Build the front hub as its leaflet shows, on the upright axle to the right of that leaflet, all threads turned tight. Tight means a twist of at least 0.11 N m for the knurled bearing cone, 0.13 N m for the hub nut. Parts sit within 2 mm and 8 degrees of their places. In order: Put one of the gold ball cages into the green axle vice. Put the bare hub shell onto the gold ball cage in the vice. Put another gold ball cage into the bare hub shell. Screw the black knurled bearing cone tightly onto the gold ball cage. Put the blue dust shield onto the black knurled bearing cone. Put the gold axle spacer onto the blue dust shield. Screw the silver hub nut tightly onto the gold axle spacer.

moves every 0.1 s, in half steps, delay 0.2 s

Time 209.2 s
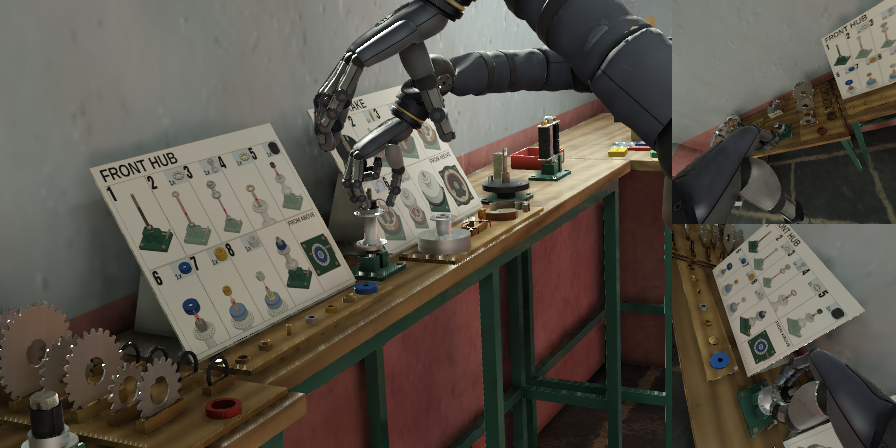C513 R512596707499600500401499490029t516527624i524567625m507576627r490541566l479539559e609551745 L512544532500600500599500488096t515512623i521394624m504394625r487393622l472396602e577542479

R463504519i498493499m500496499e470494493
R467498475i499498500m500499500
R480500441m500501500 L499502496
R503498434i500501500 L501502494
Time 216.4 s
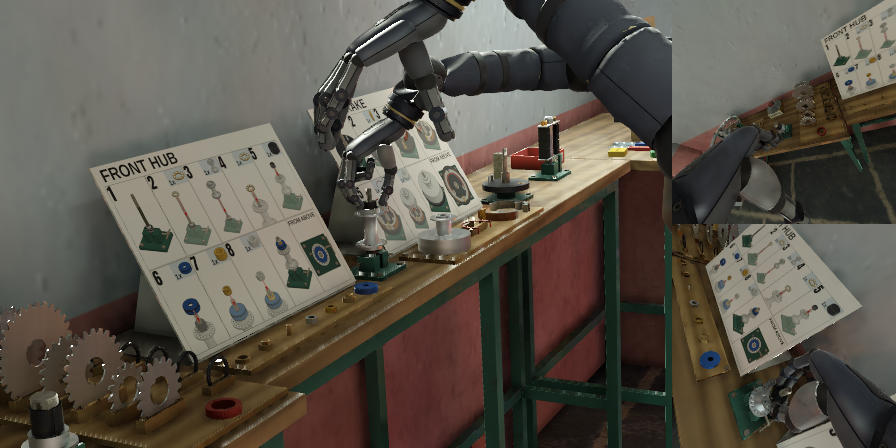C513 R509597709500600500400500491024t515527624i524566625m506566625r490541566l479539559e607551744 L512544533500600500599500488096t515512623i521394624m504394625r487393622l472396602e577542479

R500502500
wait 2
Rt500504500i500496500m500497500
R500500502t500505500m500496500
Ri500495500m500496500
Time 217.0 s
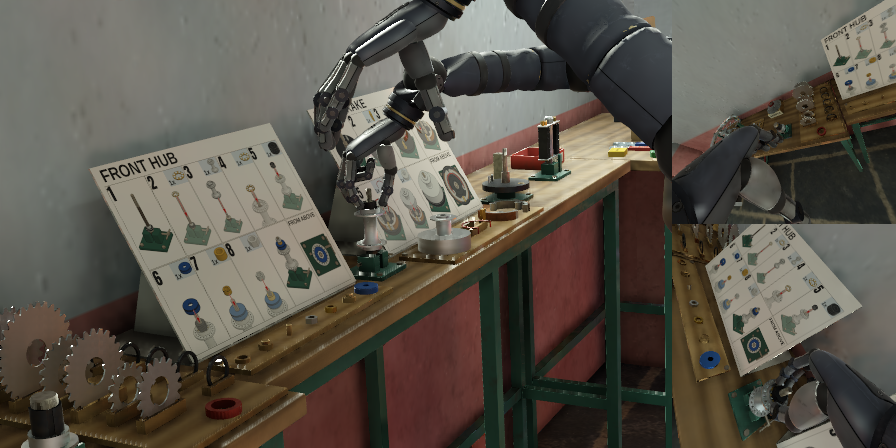C513 R509597709500600500400500491023t515528624i524566625m506566625r490541566l479539559e607551744 L512544533500600500599500488096t515512623i521394624m504394625r487393622l472396602e577542479

Rt500504500i500501500m500501500
Rt500505499i500497499m500498499
Rt501515495i499492497m500493497r500500498l500501498
Rt502524491i498486496m499487495r500500497l500500497
Rt502526489i497485495m499486494
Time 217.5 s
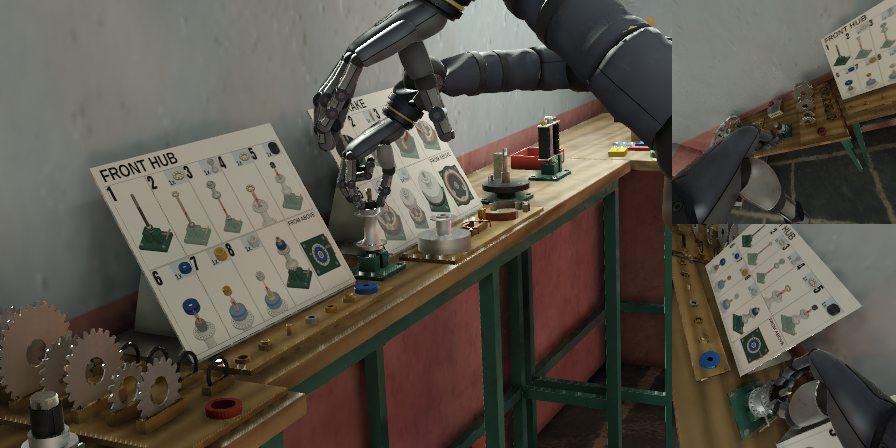C513 R509597709500600500400500491018t516532625i524564625m506565625r490541566l479539559e607551744 L512544533500600500599500488096t515512623i521394624m504394625r487393622l472396602e577542479

Rm499487495r500500497l501500498
Ri497485495r500500497l501501498
Rl501501498
Rr500500497l500500498
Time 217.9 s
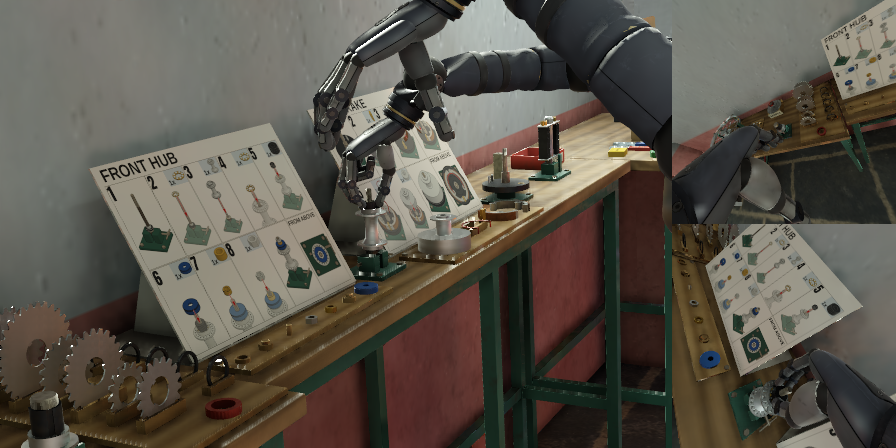C513 R509597709500600500400500491014t515534624i524563625m505563625r490541562l479539556e607551744 L512544533500600500599500488096t515512623i521394624m504394625r487393622l472396602e577542479

Rl500500498
R499500502500506500500
R499500502500530500500r500501497l500501498
R500500502500556500500
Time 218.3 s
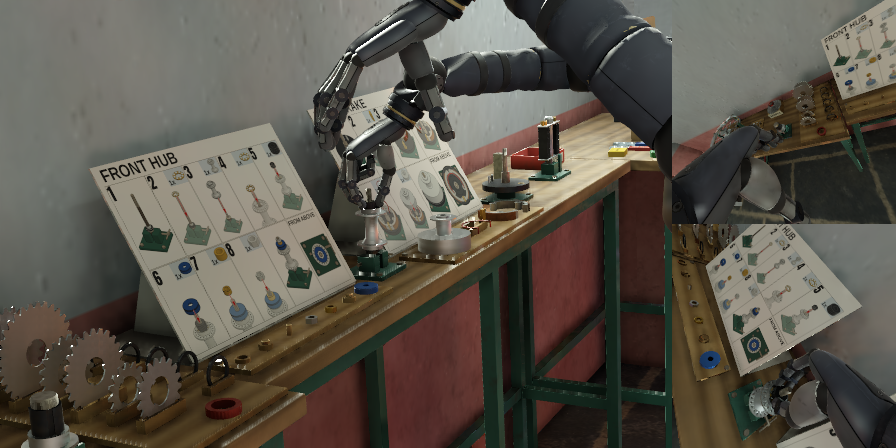C513 R509597709500600500400500492014t515533624i523563625m505563625r490541559l479540553e607551744 L512544533500600500599500488096t515512623i521394624m504394625r487393622l472396602e577542479

R499500502500570500500
R499500504500568500500t507525490r499501499l500501499
R499500504502544500500
R501500504t511526490r500501499
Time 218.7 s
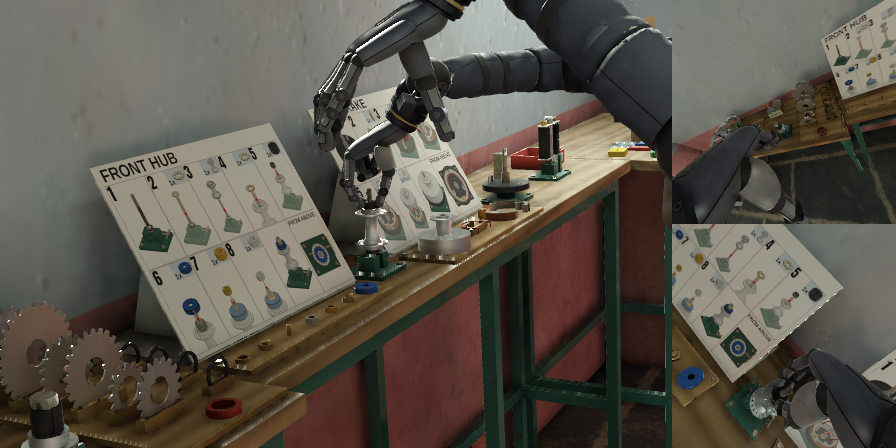C513 R509597709499600500406499535014t509533623i524562625m506563625r490542557l478541551e602551743 L512544533500600500599500488096t515512623i521394624m504394625r487393622l472396602e577542479

hold
Rt512526489r500501499
hold
hold
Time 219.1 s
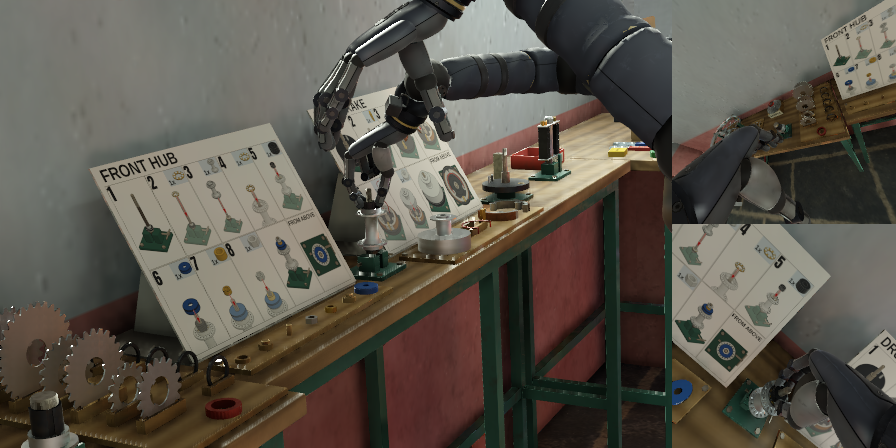C513 R509597710499600501409499542014t510533624i524562625m506562625r490542556l478541551e601551743 L512544533500600500599500488096t515512623i521394624m504394625r487393622l472396602e577542479

hold
R500500500500520500500t512526489i497484494
R500500500500538500500e471490490
R498500500500530498500
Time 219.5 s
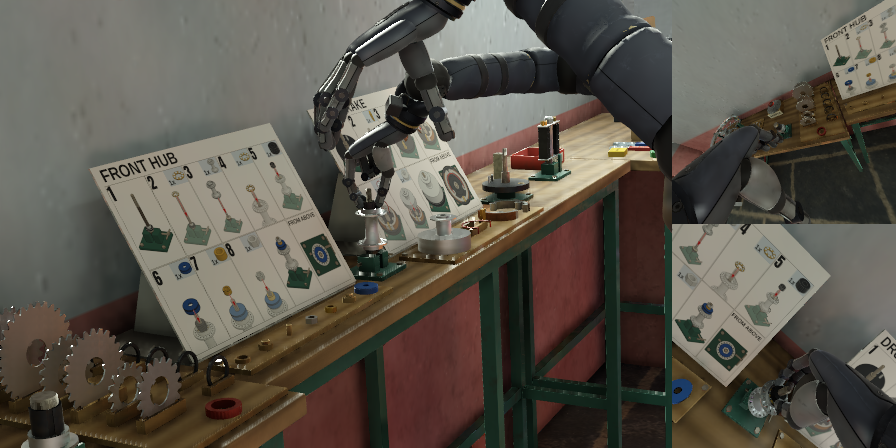C513 R509597710499600500411499546013t511534623i524563626m505561624r490543556l478541551e600551742 L512544533500600500599500488096t515512623i521394624m504394625r487393622l472396602e577542479

hold
R500500500500502500500t513526489i497483493m500491496
hold
hold
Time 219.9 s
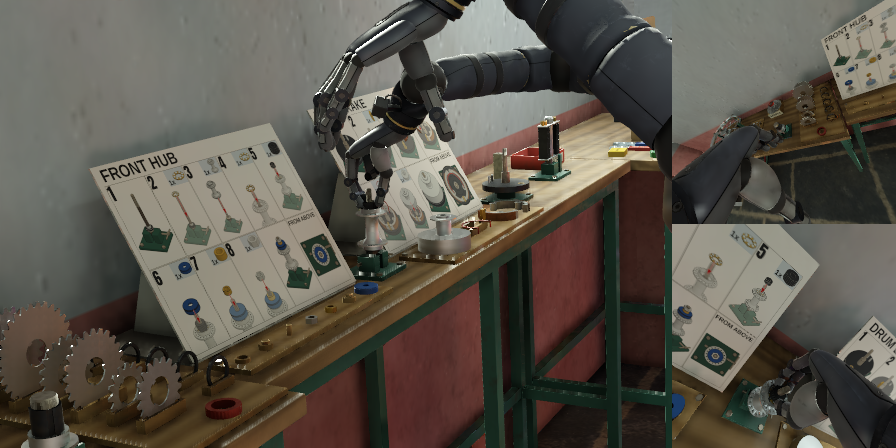C513 R509597710500600500418500557013t511534623i524563626m505560624r490543556l478541551e597550741 L512544533500600500599500488096t515512623i521394624m504394625r487393622l472396602e577542479

R498500499500520500500
R498500499500536500500t513526489i495482493m500493497
R498500499500528500500
Rt515526489
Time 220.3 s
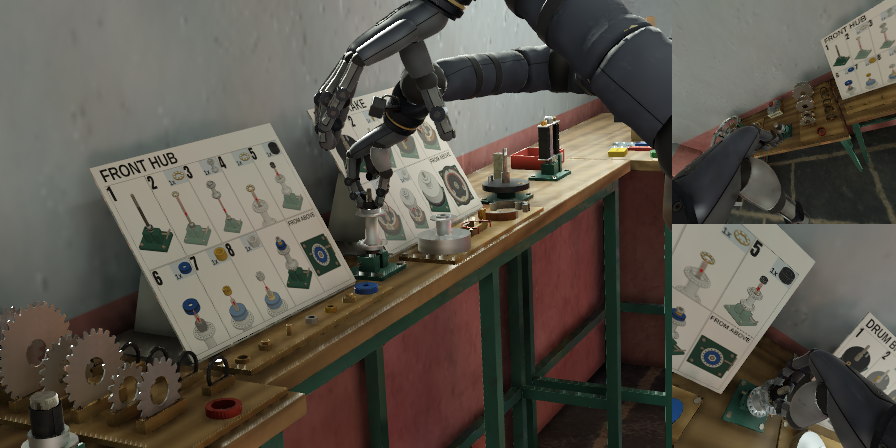C513 R509597710499600500425499567012t511534623i526562625m505560624r490543556l478541551e595550740 L512544533500600500599500488096t515512623i521394624m504394625r487393622l472396602e577542479

hold
Rt517527488
R498500500500504498500
R498500500500514498500
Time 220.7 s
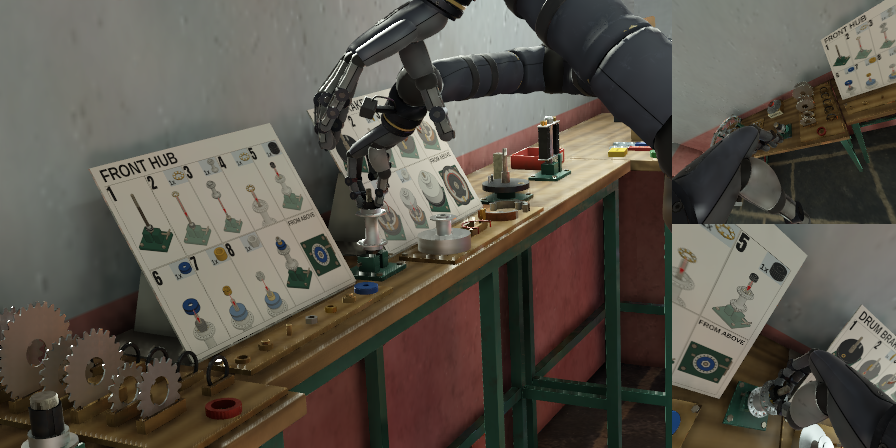C513 R509597710499600500428499570012t511534623i524563625m505560624r490543556l478541551e593550740 L512544533500600500599500488096t515512623i521394624m504394625r487393622l472396602e577542479

R498500500500522500500
R498500500500518500500
hold
hold
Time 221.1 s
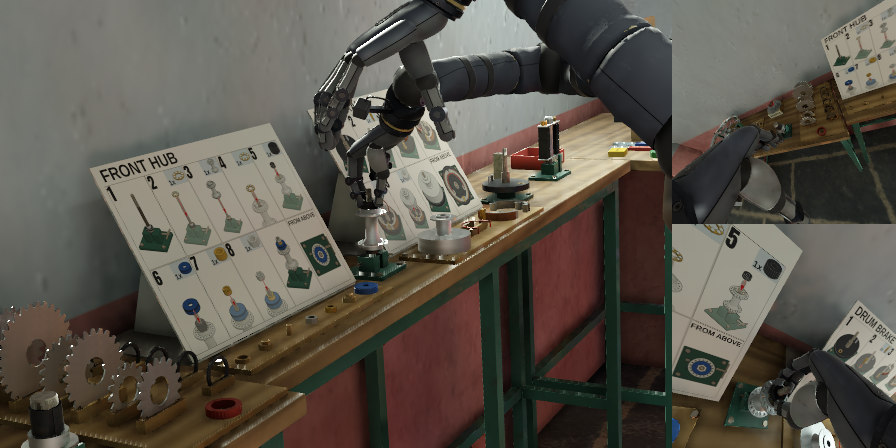C513 R509597709500600500435500576013t512533624i524563625m505560624r490543556l478541551e592550739 L512544533500600500599500488096t515512623i521394624m504394625r487393622l472396602e577542479

hold
hold
R500500502500546500500
R500500502500580500500i496481492
R500500502502564500500
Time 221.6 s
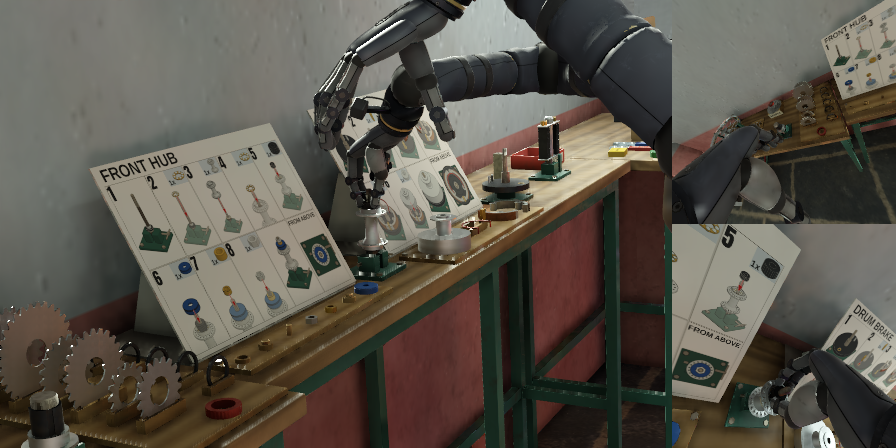C513 R509597709500600500438500579014t518533624i524563625m505561624r490543556l478541551e588550737 L512544533500600500599500488096t515512623i521394624m504394625r487393622l472396602e577542479

R499500502500526500500
R500500502
Rt503527489i498482493m500490496
Rt499526489
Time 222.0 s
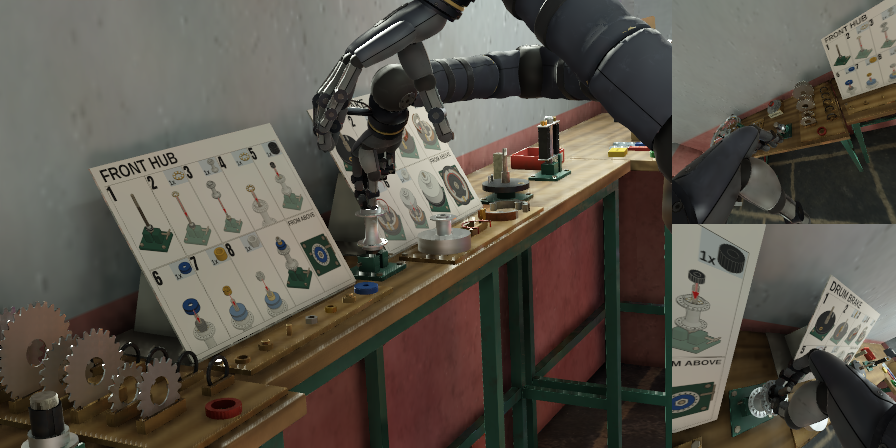C513 R508597709499600500470500595012t524534624i522562625m505561624r490543556l478541551e582551733 L512544533500600500599500488096t515512623i521394624m504394625r487393622l472396602e577542479

hold
hold
Rt498525489
hold
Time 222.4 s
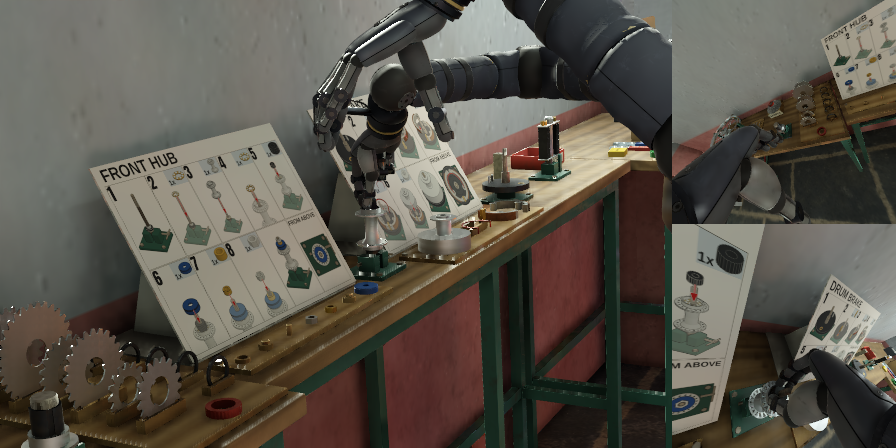C513 R508597709499600500470500595012t523534624i522562625m506561625r490543556l478541551e582551733 L512544533500600500599500488096t515512623i521394624m504394625r487393622l472396602e577542479

Rt497525489
hold
Rt496525489i498483493
hold
Rt495525490
hold
Rt494525490
hold
Rt493526489i499484494
